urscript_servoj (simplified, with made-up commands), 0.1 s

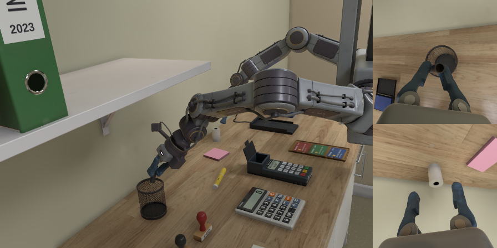R joints 118 10 17 71 8 -26 -35, 570 -184 106, 38 18 -91, -44 90 0, 60. L joints 122 45 39 85 40 10 105, 557 378 150, 64 19 -75, -24 -87 -43, 14. Torso joints 561. Base. Camera 76 1038 603, 45 -81 -36, -89 -46 -8
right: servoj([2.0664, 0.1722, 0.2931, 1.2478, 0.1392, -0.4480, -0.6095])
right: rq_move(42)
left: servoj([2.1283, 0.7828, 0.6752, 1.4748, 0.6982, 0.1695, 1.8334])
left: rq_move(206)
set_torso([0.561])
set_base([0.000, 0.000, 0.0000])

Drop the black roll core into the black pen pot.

right: servoj([2.0053, 0.1554, 0.2964, 1.1853, 0.1313, -0.4462, -0.6066])
left: servoj([2.0858, 0.7487, 0.6804, 1.4109, 0.6748, 0.1489, 1.8291])
left: rq_move(218)
